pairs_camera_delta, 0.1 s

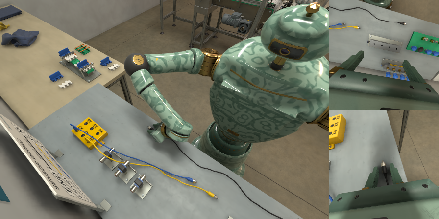R -57 92 756, -55 8 83, 61 -64 46, 32. L 286 279 306, 2 61 79, 79 48 -38, 110. Base. Camera 1531, -2 -61 -79

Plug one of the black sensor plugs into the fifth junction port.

R: position x=+1 y=+1 z=+1 rotation rx=+0.0 ry=+0.1 rz=-0.1 grip=-1 | L: position x=-1 y=+0 z=+0 rotation rx=+0.0 ry=+0.0 rz=+0.0 | base forward=+0 left=+0 turn_left=+0.0
